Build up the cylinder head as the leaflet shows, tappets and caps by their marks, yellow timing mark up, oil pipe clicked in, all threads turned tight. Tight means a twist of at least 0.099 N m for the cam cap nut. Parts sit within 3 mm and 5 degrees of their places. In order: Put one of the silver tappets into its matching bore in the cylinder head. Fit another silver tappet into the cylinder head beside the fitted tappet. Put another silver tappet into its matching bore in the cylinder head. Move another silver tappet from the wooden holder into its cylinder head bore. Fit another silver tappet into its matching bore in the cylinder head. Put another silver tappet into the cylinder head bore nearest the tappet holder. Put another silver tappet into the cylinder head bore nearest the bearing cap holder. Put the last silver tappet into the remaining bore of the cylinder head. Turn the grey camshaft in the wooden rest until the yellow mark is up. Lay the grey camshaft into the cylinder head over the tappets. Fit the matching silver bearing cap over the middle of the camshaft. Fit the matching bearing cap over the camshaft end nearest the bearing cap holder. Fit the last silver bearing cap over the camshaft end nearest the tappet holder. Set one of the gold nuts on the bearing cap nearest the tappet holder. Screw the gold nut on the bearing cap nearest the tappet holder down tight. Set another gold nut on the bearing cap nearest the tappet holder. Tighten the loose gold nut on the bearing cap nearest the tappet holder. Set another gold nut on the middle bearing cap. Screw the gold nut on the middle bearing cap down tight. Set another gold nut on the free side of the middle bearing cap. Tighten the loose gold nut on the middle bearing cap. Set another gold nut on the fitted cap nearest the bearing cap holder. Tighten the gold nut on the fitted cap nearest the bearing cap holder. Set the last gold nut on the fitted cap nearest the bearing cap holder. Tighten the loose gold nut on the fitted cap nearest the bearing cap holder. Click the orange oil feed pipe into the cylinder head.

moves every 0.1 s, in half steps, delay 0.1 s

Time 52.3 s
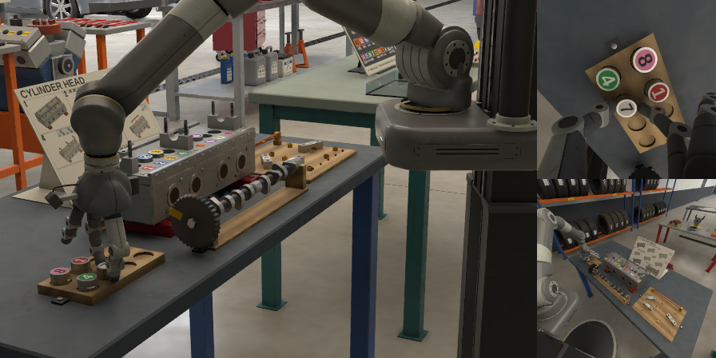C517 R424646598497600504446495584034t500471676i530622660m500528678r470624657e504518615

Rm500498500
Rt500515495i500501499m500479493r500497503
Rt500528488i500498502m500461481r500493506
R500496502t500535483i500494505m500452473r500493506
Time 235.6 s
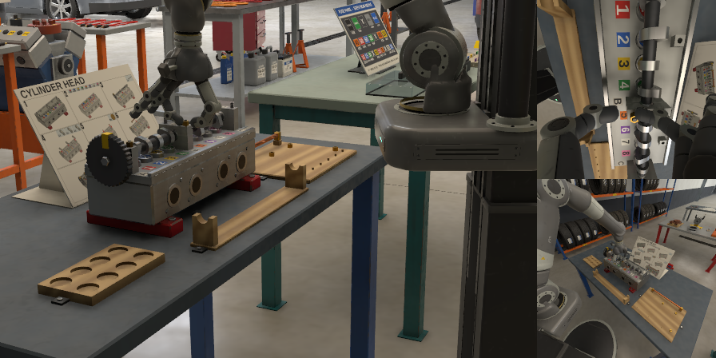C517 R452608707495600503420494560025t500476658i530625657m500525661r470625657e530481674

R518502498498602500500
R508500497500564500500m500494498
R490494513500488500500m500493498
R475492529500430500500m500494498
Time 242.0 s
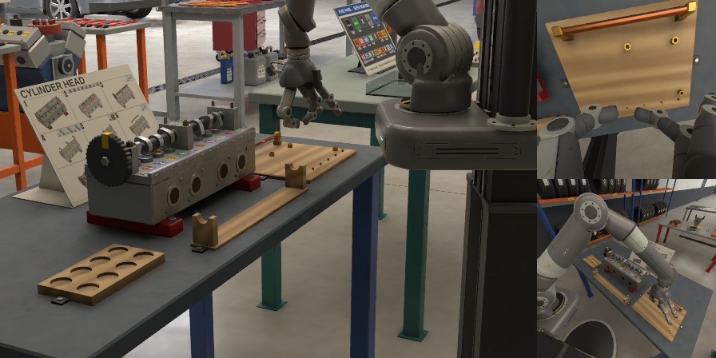C517 R521629792504600503567495574023t500475658i530623659m500522660r470625657e529500712

R571546582502532500500
R568544578502532500500
R560540571502530500500
R546528553502522500500
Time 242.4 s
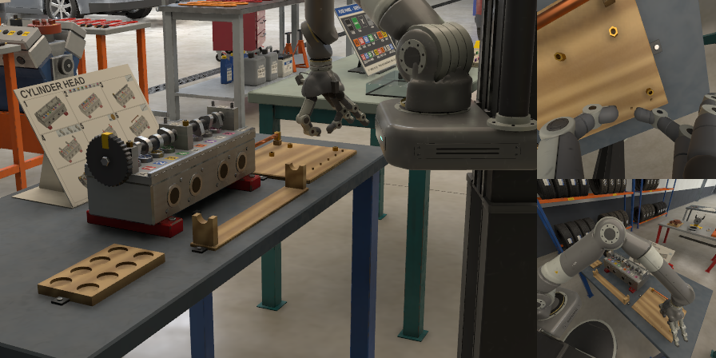C517 R537639811505600502583495555023t500475658i530623659m500522660r470625657e532514728

R530518534502514500500
R514508516
hold
R500498500502500500500
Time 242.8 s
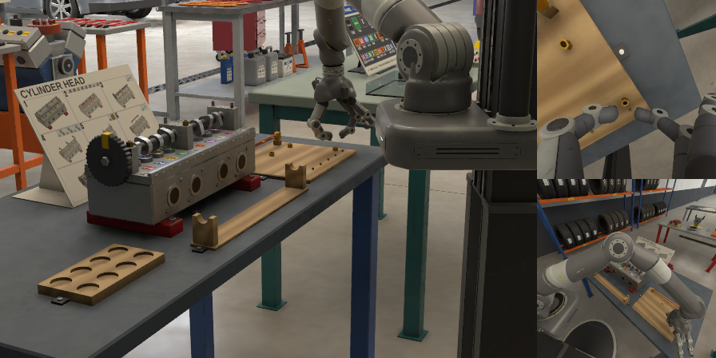C517 R545644819505600502589495544023t500475658i530623659m500522660r470625657e535522735

hold
hold
hold
R498514500
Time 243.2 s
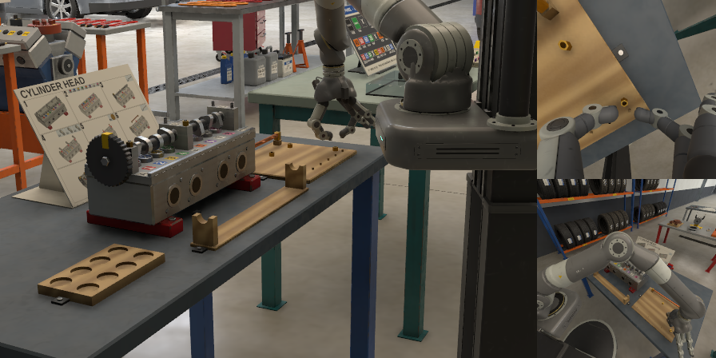C517 R545644819505600503589494544023t500475658i530623659m500522660r470625657e535522734

R500528500500498500500
R500532500
R500528500500498500500
R500522500
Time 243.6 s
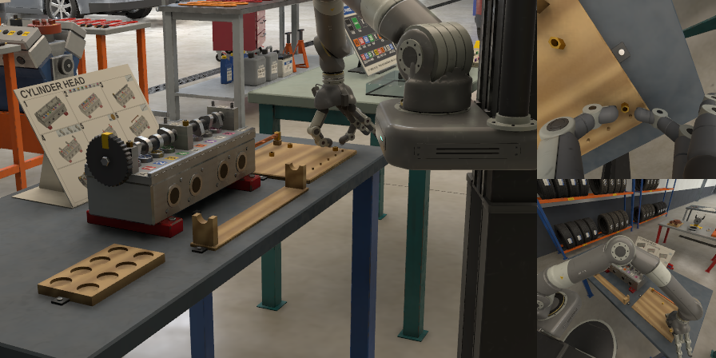C517 R544650819505600502589495545023t500475658i530623659m500522660r470625657e535524736

R500516500
R500508500
hold
hold
Rt500501501
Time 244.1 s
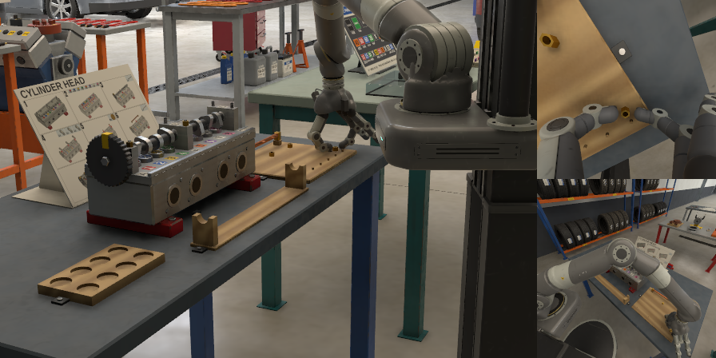C517 R544652819505600502589495546023t500476658i530623659m500522660r470625657e535527737

Rt500504501i500502498m500496500
Rt500505500m500495500
Rm500495500
Rt500504500m500495500
Rm500495500
Rt500503500m500495500
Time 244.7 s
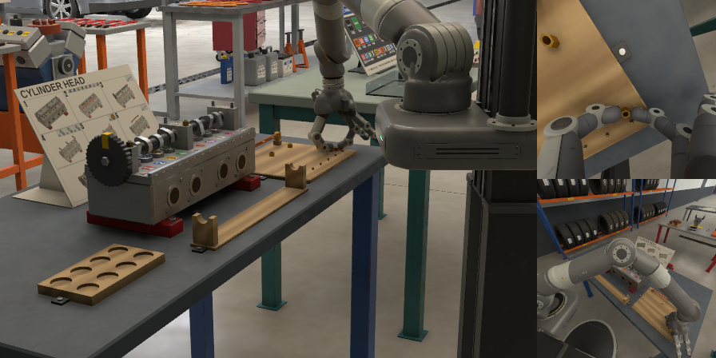C517 R544653819505600502589495546013t500480658i530622660m500517660r470625657e535527737

Rt500499500m500499499
Rt500500499i500502498m500497498r500498502
Rt500502498i500498501m500494496r500493506
Rt500503498i500494505m500493496
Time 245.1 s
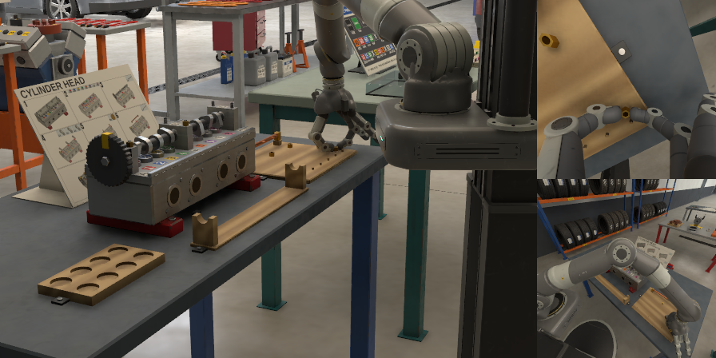C517 R545653819505600502589495546010t500481657i530621660m500514660r470624658e535527737

R500498500i500492506r500492506
R500492500t500504498i500494505m500494497r500492506
R500480500i500495503m500494498r500492506
R498464498i500498501r500492505e509474491
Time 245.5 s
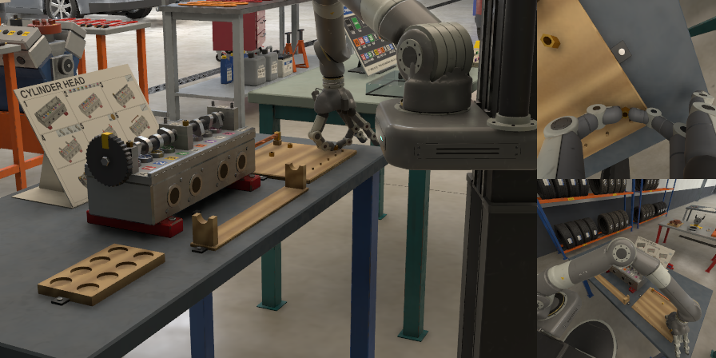C517 R545651819505600502589495546008t500481657i530610669m500513659r470614665e535526737

R493452491i500498501r500492505e506464485
R469442468t500505498i500494503r500492505e484452464
R442438443500502500500i500494504m500493497r500492505
R426438427500504500500i500494504r500492505
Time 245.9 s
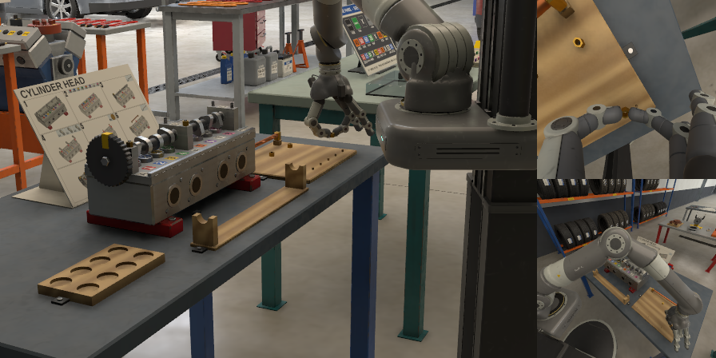C517 R540640815505600503589495545008t500482657i530606671m500513660r470605671e535518732

R420440423498506500500i500495503
R418444420i500499500r500497501
R416444420498504500500
R417442418498504500500i500499500
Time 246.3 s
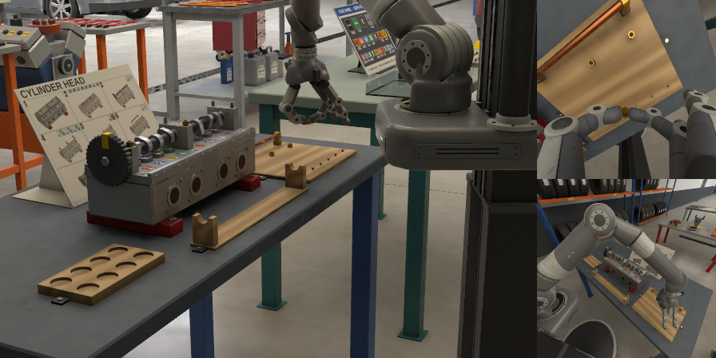C517 R520625795504600503591495542008t500482657i530601674m500513660r470598675e525502711

R418442420498504500500i500497501r500497501
R418444420498504498500
R418444420498504498500i500496502
R416444420498504500500i500496502
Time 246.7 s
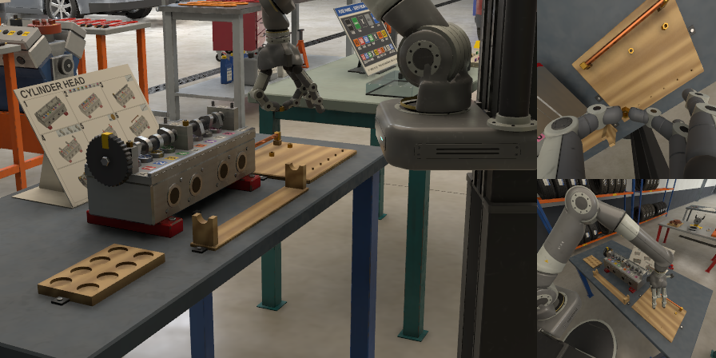C517 R502613777505600503592494539008t500482657i530598675m500513660r470595676e522493694

R416444420498504500500
R417450418498504500500
R415458416498504500500
R413474416498506500500
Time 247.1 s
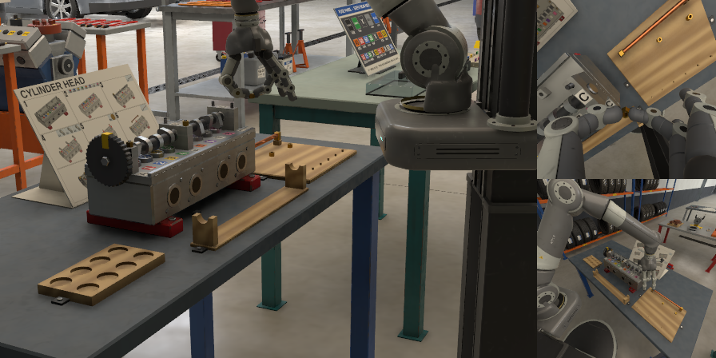C517 R485602761505600502593495536008t500482657i530595676m500513660r470595676e521489683

R411490414
R409498411500504500500
R409498411500506500500
R409498411
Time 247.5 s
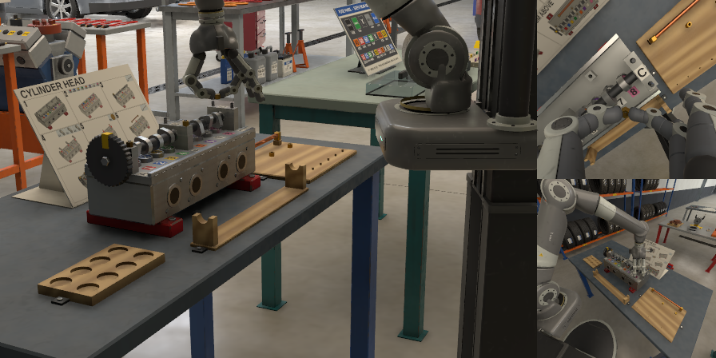C517 R465600742505600502594494532008t500482657i530595676m500513660r470595676e518489671

R409498413498504500500
R413500418500504500500
R422500425500504502500
R448510446
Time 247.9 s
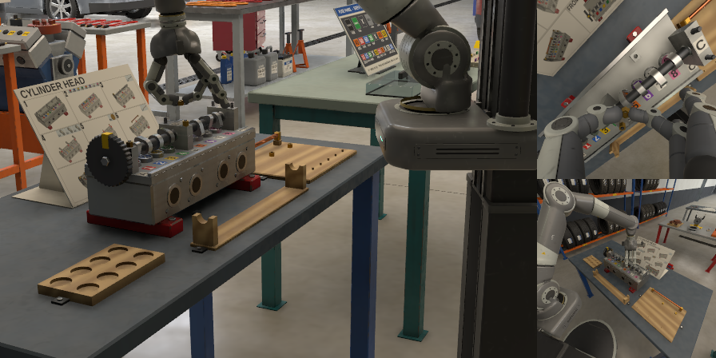C517 R445600723506600502595494529008t500482657i530595676m500513660r470595676e511493662

R471520471
R489516491
hold
hold
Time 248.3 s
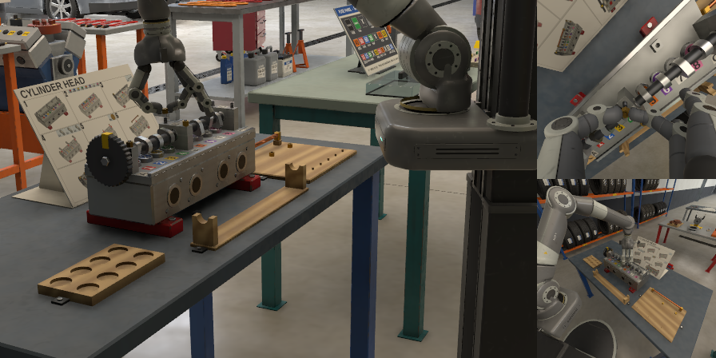C517 R439602717505600502596494529008t500482657i530595676m500513660r470595676e508497658

hold
R498508500
R498518500
R500518500
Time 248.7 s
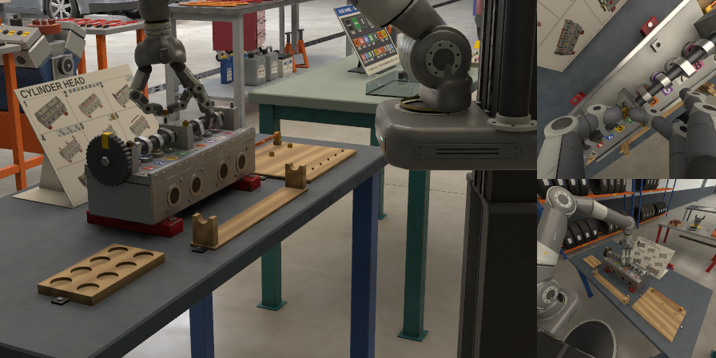C517 R439604717505600501596495529008t500482657i530595676m500513660r470595676e507497659

R500514500
R502512500
R502512500500506500500
R500506500500540500500
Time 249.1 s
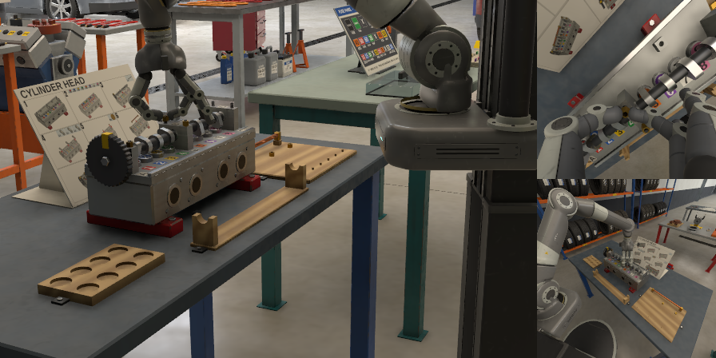C517 R439607717505600501596495528008t500482657i530595676m500513660r470595676e506498659

R502502498500574500500
R500504498500588500500
R500502500500590500500e486518482
R500502498500590500500
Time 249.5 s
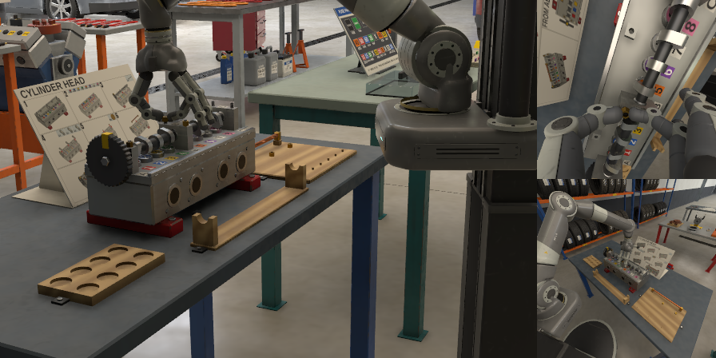C517 R440607717505600498594495466008t500482657i530595676m500513660r470595676e503502655

R500502498500592500500
R500502500500592498500
R500502500500584498500e476538465
R498502500500552500500
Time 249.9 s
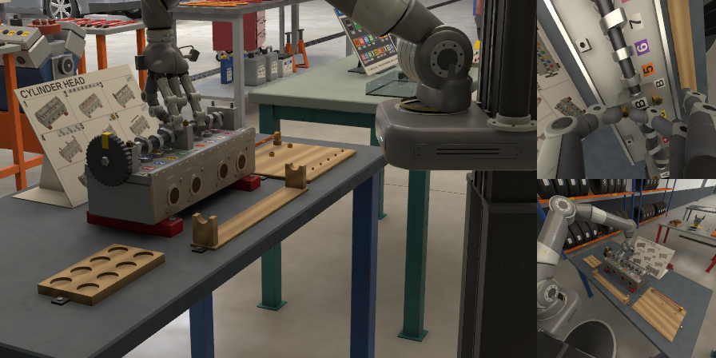C517 R440607716503600496557495418008t500482657i530595676m500513660r470595676e501506651

hold
hold
Rt500503499m500494497
Rt500501500m500498499e495510493
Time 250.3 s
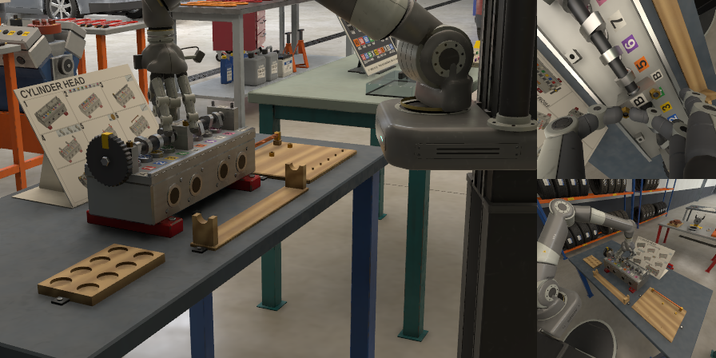C517 R439607716502600496544495411008t500482657i530595676m500513660r470595676e499509647

Rt500499500m500501500
Rt500497500m500502500e495510493
R500500500t500496500m500503500
Rt500495500m500504500
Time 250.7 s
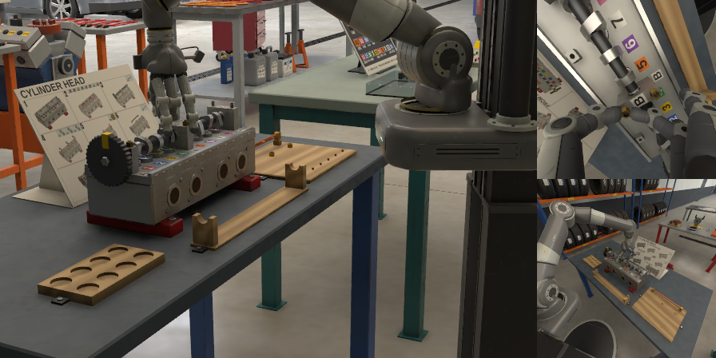C517 R439607716502600495545495411013t500480657i530595676m500516660r470595676e498511646

Rt500495501i500514492m500506500r500514492
Rt500497501i500522487r500517491
Ri500523485r500517490
Ri500516489r500515490
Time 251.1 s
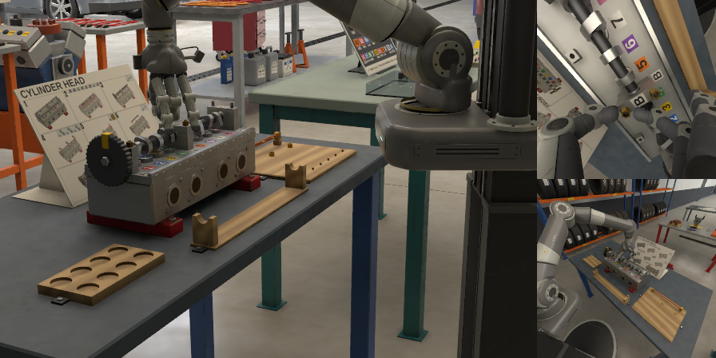C517 R439607716502600495545495411022t500476657i530614666m500521660r470610668e498511646

R500500500500494500500i500510492r500513490
R500496500500464500500r500511492e502496502
R502492502500432500500i500502498
R509494513500418500500i500503497
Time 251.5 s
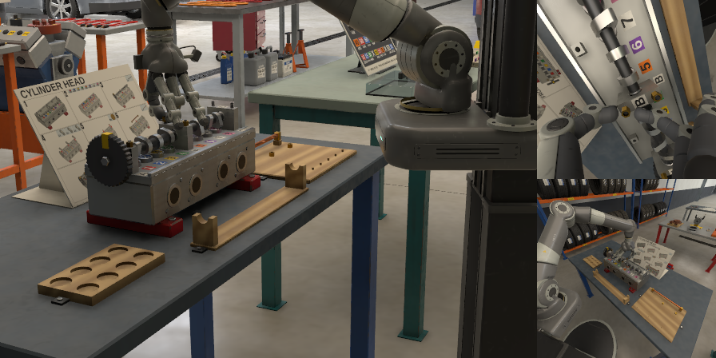C517 R439607716503600496561495421023t500476658i530621660m500522660r470624658e498511646

R515496528500412500500i500504496
R491502527500402500500i500505496r500502498
R456508513500398500500
R466508500500468500500
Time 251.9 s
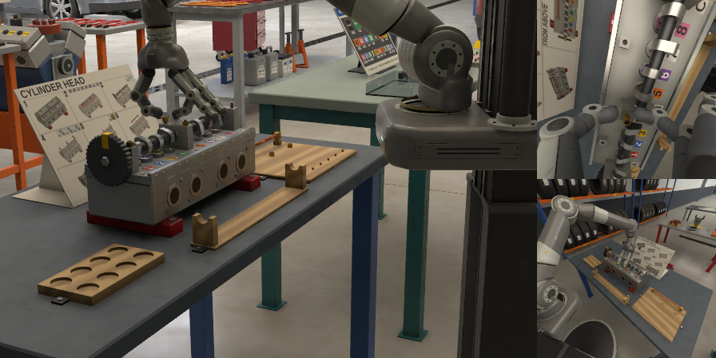C517 R438607721505600499598495482023t500476658i530623658m500522660r470623659e500506654

R499504492500560500500i500501499r500503497
R511498487500606500500
R502500486500614500500
R487502489500616502500
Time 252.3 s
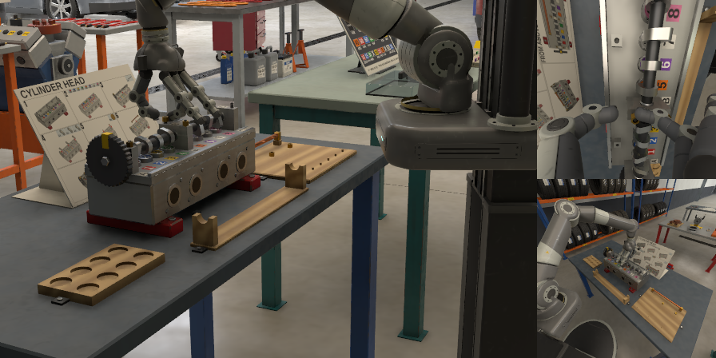C517 R438607721505600497582494443026t500476658i530625656m500524661r470622659e498509653

R481500494500610502500m500495498
R497496490500536500500m500490496
R523492476500444498500m500491496
R535490492500398500500m500493497
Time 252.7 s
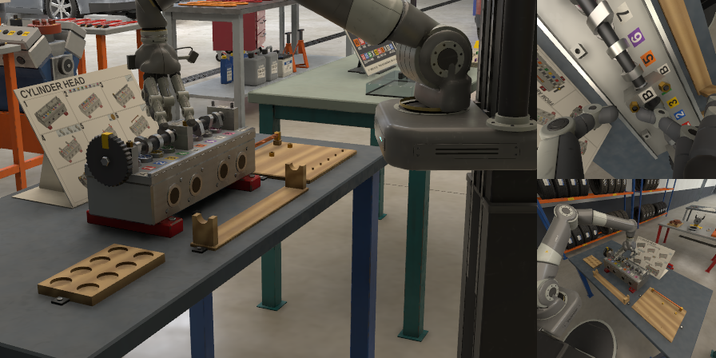C517 R436607717502600495549495413024t500476658i530625657m500523660r470622659e495515647

R529496525500390500500m500498499
R498504536500390500500m500501501
R458510519500392500500m500503502
R462508498500458498500
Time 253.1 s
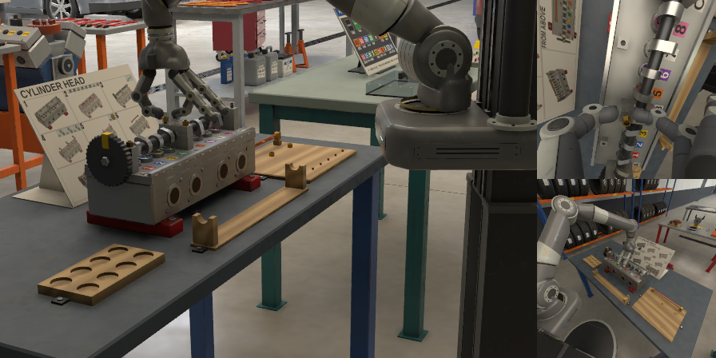C517 R439607722505600499598495480021t500476658i530625657m500520659r470622659e501506653

R495504489500552498500
R509500489500602502500
R504498484500614502500
R489500487500616500500
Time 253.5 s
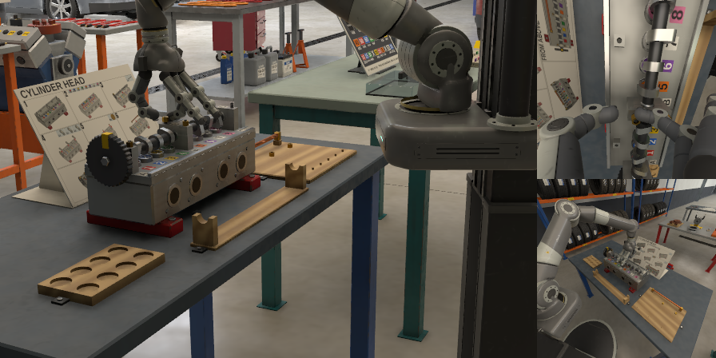C517 R438608721504600497583495445025t500476658i530625657m500524661r470622659e498509653

R479502494500614500500m500496498
R493498489500546500500m500491497
R521492474500452500500m500491496
R536488488500402500500m500494497
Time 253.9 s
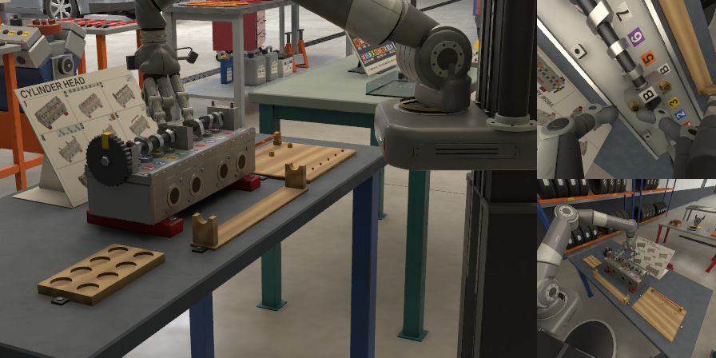C517 R437607717503600496556495417023t500476658i530625657m500522660r470622659e497512646

R532494524500392500500
R500504538500390500500m500501501
R461510524500390500500
R460508500500448500500
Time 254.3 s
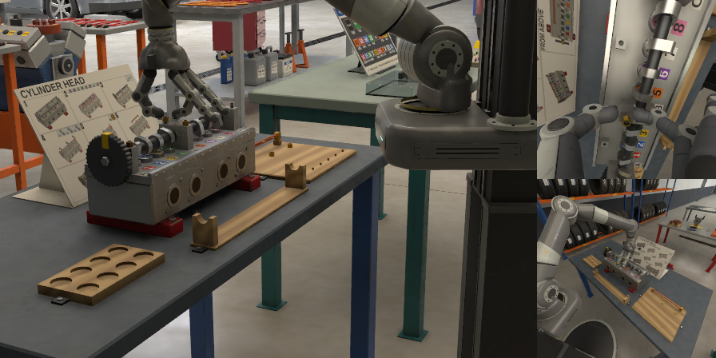C517 R439607722505600499597495478021t500476658i530625657m500520659r470622659e500506653

R491504489500542500500
R510500487500600500500m500501500
R506500485500614500500
R491500487500616500500
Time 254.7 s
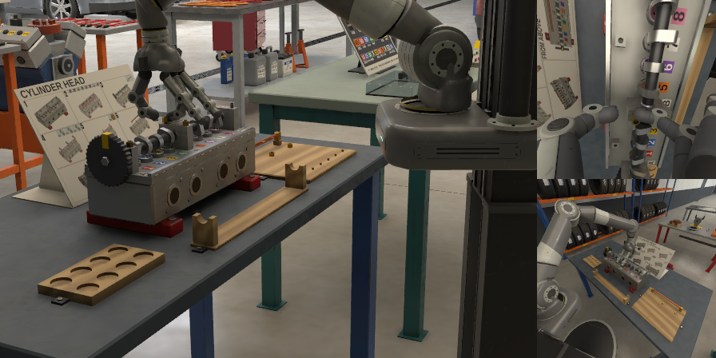C517 R438608721504600497578495438025t500476658i530625657m500524661r470622659e497511651

R479500494500616500500
R489498491500554500500m500492498
R517494476500460500500m500491497
R536490486500406500500m500493497
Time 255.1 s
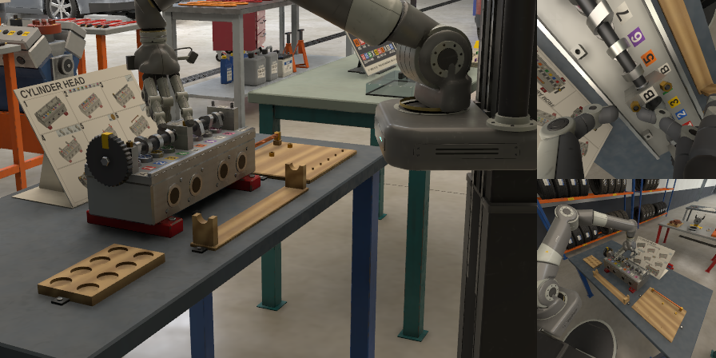C517 R436608718503600495547495412025t500476658i530625657m500524661r470622659e495515647

R534492518500392500500m500496498
R504502537500390500500m500500501
R463510524500388500500m500502501
R457508503500440500500
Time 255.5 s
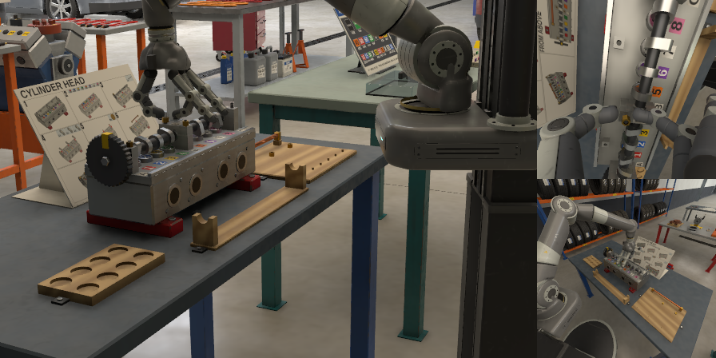C517 R439607721505600499597495476021t500476658i530625657m500520660r470622659e500506653

R487504490500534500500
R510502487500596500500
R508500485500614500500
R491500487500616500500
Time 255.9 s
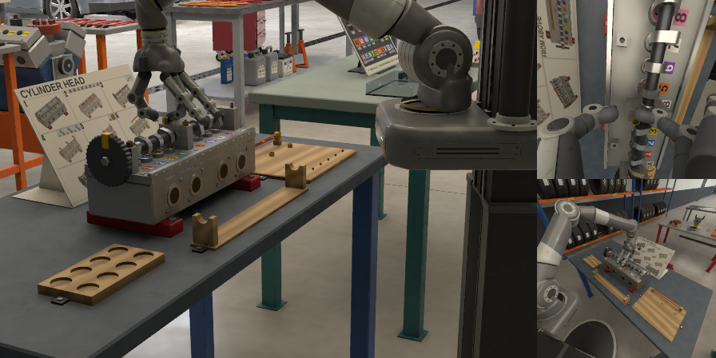C517 R437608721505600498585495448024t500476658i530625657m500523660r470622659e498509653

R479500494500614500500
R487498490m500492498
R515494477500470500500m500490497
R534490484500408502500m500493497
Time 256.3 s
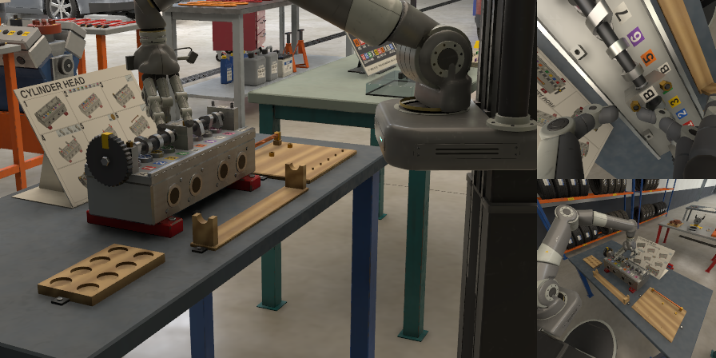C517 R436608718503600496545495411025t500476658i530625657m500524661r470622659e494516647

R534492516500392500500m500496498
R522500535500412498500m500501500
R508502523498456500500
hold
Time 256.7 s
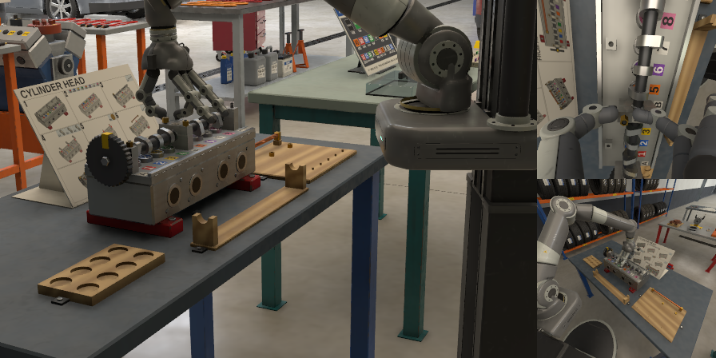C517 R442607721505600498592495460021t500476658i530625657m500520659r470622659e500506651

R501498494
hold
R486502502500478500500
R459506504500432500500
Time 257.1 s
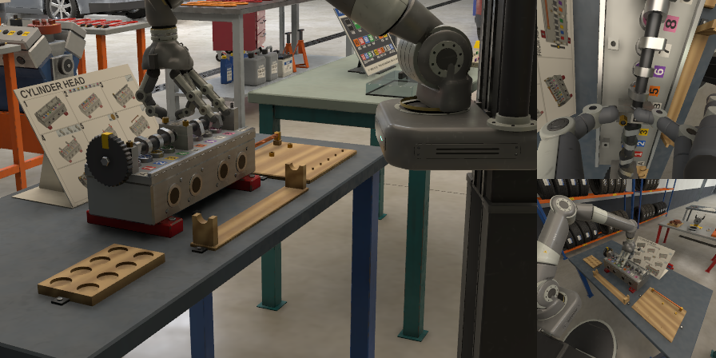C517 R442607721504600498593495464022t500476658i530625657m500521660r470622659e501505652

R456508501500444500500
R484506496500526500500
R509502489502590500500
R508498485502612500500
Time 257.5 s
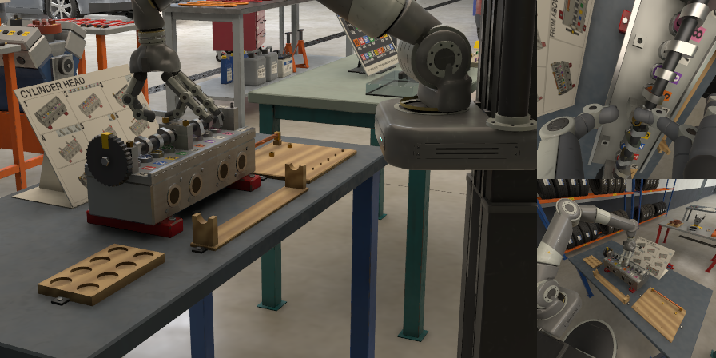C517 R436608721505600498595494470022t500476658i530625657m500521660r470622659e498508655

R493500487500616502500
R479502492498616502500
R487498492500572500500
R512494479500478498500m500491497
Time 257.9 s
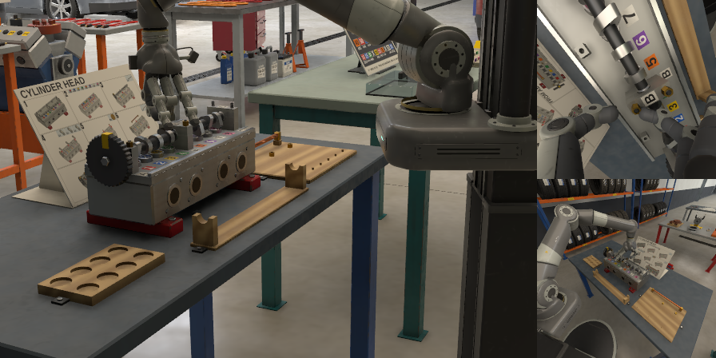C517 R435608718502600495540495408027t500476658i530625657m500526661r470622659e494516647

R532490481500412500500m500493498
R535492512500392500500m500496499
R514500536500390500500m500500501
R473508529498388500500
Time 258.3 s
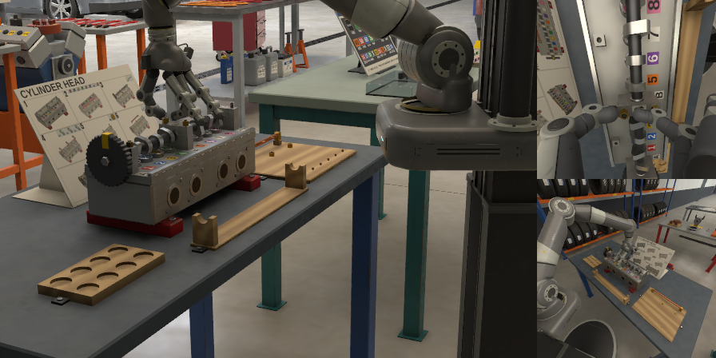C517 R441607720504600498592495461021t500476658i530625657m500520660r470622659e500506652

R455508507500424500500m500502500
R479504492502514500500
R506500487500588500500m500501500
R510500487500614500500
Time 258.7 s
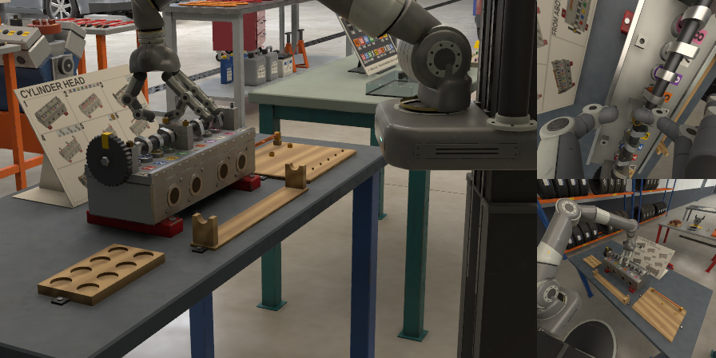C517 R436608721505600499596495473023t500476658i530625657m500522660r470622659e499508655

R496500485500616500500
R481502490500616502500
R481500488500578502500m500494498
R506496479500490500500m500490496
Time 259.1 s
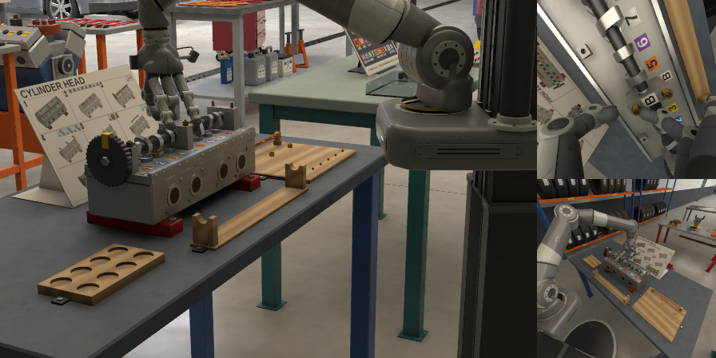C517 R436608719502600495543495410029t500476658i530625657m500528662r470622659e495515649

R530492481500418500500m500492497
R537490510500392500500
R518498534500390498500m500500501
R477508530500390498500m500502501
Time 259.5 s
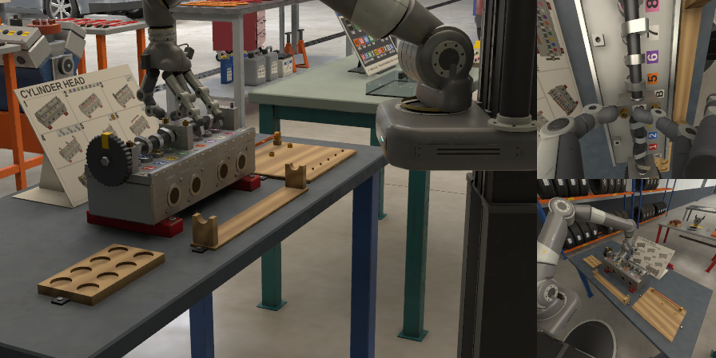C517 R441607720505600498591495459020t500476658i530625657m500519659r470622659e500506652

R455508509500416500500
R477504493500504500500
R505502489500584500500m500501500
R508500487500612502500
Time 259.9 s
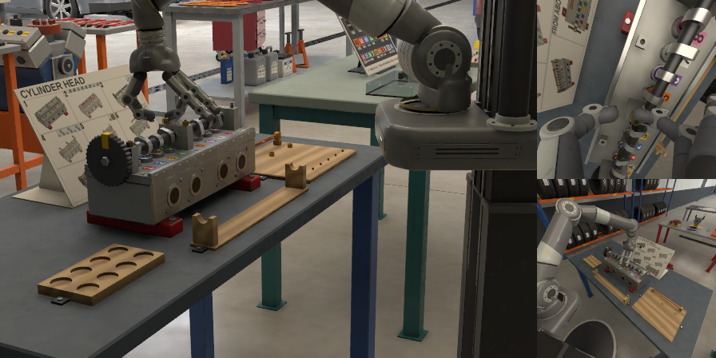C517 R437608721505600498593494464022t500476658i530625657m500521660r470622659e498509654

R496500483500616502500
R483502488500616500500
R479502490500586500500
R504496482500498500500m500491497
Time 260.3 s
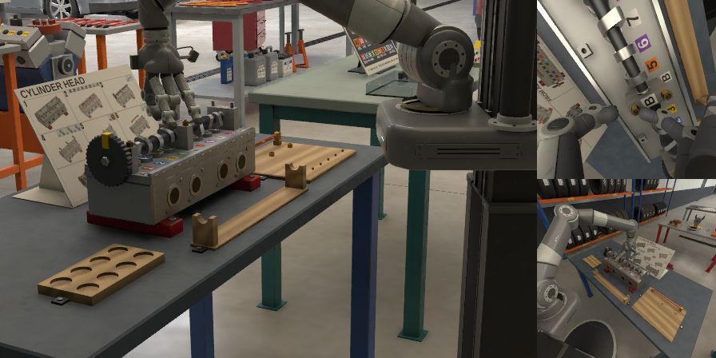C517 R436608719502600495545495411029t500476658i530625657m500528662r470622659e495514649

R530490479500422500500m500492497
R536490504500394500500
R519500530500390500500m500499500
R480508532500390500500m500502501
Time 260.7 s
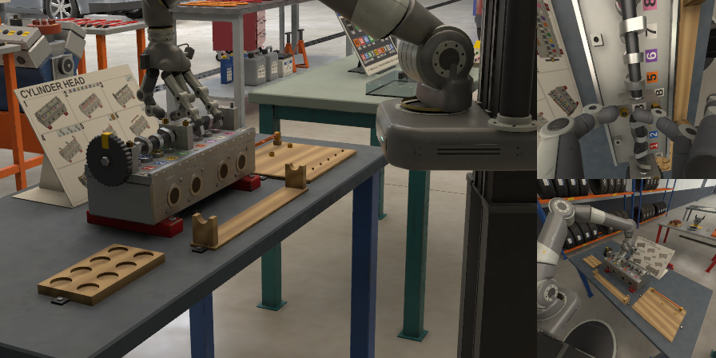C517 R441607718504600497585495448021t500476658i530625657m500520659r470622659e499508648

R456508513500410500500
R474504495500494500500
R501502488500578500500
R508500487500610500500
